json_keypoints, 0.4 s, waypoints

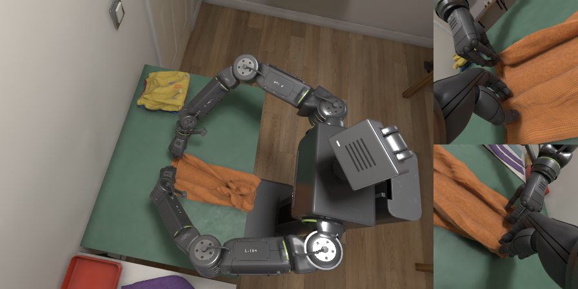R 551 -89 48, -1 -4 -100, 26 97 -4, 0, tips 9 35 105, 17 44 106, 2 46 106, -10 39 102, -23 40 92. L 563 20 27, 0 0 -100, -14 99 0, 31, tips 13 -17 104, 17 -61 105, 4 -61 105, -11 -60 102, -23 -63 92. Base. Camera 398 262 1155, 1 -36 -93, -98 -20 7
{"right": {"points": [552.0, -84.6, 168.2, 548.8, -98.7, 48.7, 554.0, -79.4, 47.9], "thumb": [8.8, 35.4, 105.2], "index": [16.8, 44.1, 106.0], "middle": [1.7, 46.1, 106.3], "ring": [-10.4, 38.6, 102.3], "little": [-23.5, 40.1, 91.7]}, "left": {"points": [562.6, 19.7, 146.9, 559.1, 44.9, 26.9, 566.3, -5.6, 26.9], "thumb": [12.8, -17.3, 104.4], "index": [17.3, -61.0, 104.9], "middle": [3.8, -60.8, 105.3], "ring": [-10.6, -60.3, 102.4], "little": [-22.9, -62.6, 91.9]}, "base": [0.0, 0.0, 0.000]}

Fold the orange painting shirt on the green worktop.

{"right": {"points": [552.0, -84.6, 168.1, 548.8, -98.7, 48.6, 554.0, -79.4, 47.8], "thumb": [15.1, 62.7, 93.5], "index": [16.4, 28.1, 98.8], "middle": [3.6, 36.3, 101.8], "ring": [-10.8, 38.9, 102.2], "little": [-23.1, 40.3, 91.6]}, "left": {"points": [562.6, 17.8, 146.9, 559.0, 42.9, 26.9, 566.2, -7.5, 26.9], "thumb": [12.7, -17.7, 104.6], "index": [17.1, -60.7, 104.8], "middle": [3.8, -60.4, 105.3], "ring": [-10.5, -60.9, 102.3], "little": [-22.8, -62.9, 91.8]}, "base": [-0.2, 0.0, 0.000]}
